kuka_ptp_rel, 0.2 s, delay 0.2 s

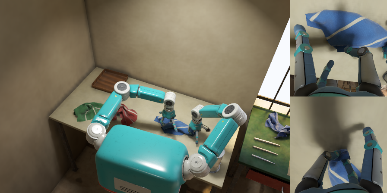R joints 113 48 -123 104 -71 49 129, 461 -196 31, 1 -1 -100, -41 91 -1, 0, tips 0 -1 122, 75 0 122, 0 11 121, -75 0 122. L joints 100 23 -82 85 -83 82 42, 441 -17 92, 0 0 -100, 78 -63 0, 38, tips 0 26 123, 90 0 114, 0 -26 123, -96 0 109. Torso joints 333. Base. Camera -667 -269 1460, 66 24 -71, 35 -94 0

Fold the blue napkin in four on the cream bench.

L: PTP_REL {A1 -0.51, A2 -1.28, A3 -0.07, A4 -0.59, A5 -0.75, A6 -0.38, A7 -7.20}
L: GRIP(39.2)
